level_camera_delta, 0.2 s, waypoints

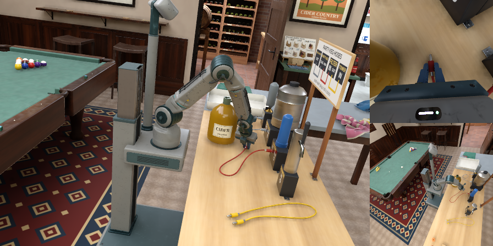R 437 781 1603, 27 86 43, 85 0 -53, 15. Base. Camera 797, 4 39 92, 99 -11 0

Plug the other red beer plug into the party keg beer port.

R510490500500500501485 B500500500
